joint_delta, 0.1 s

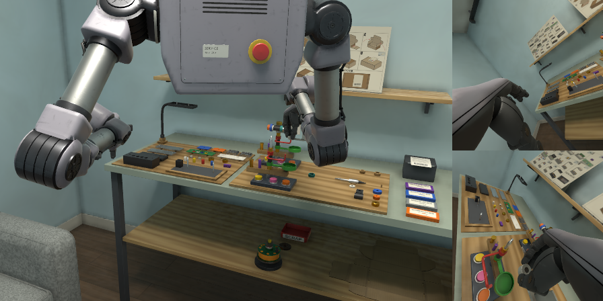R joints 9 12 112 17 -83 -5, 511 -306 995, 0 0 -100, 98 18 0, 16, tips 15 28 124, 22 59 125, 5 60 125, -12 43 55, -28 40 51. L joints -44 20 136 -17 -27 34, 339 310 1030, 50 0 -86, -86 0 -50, 96, tips 15 12 123, 26 -105 124, 5 -106 125, -16 -106 122, -40 -102 103. Torso joints 651. Base. Camera -864 108 1377, 95 -12 -30, -12 -99 2

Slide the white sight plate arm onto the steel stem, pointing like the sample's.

R560404462417468464485t501514496i499493498m500493497r500499501l500500500 L499501500501500501500t500500500m500500500l500500500
